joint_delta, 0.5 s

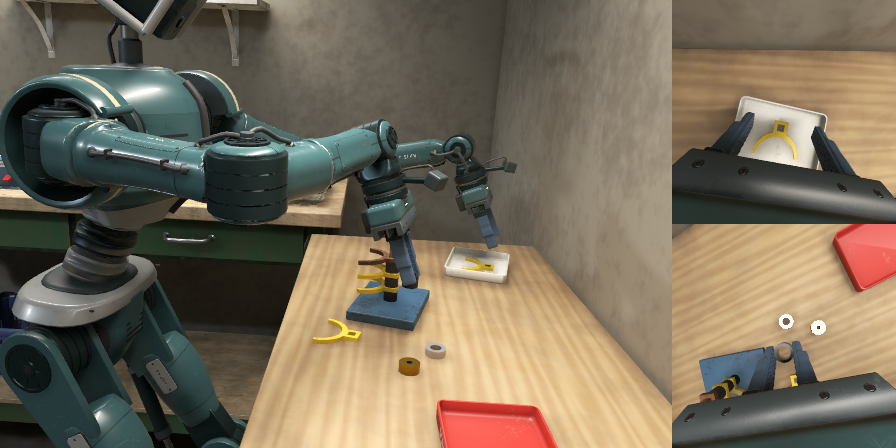R joints 89 25 -87 99 -111 89 82, 512 -65 126, 34 -4 -94, -13 -99 0, 24. L joints 63 35 -41 58 -128 78 1, 673 354 79, 42 -6 -90, -13 -99 0, 80. Torso joints 391. Base. Camera 539 -948 441, -16 95 -27, 98 17 4

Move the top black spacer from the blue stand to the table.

R411494444475405419519476 B500500500
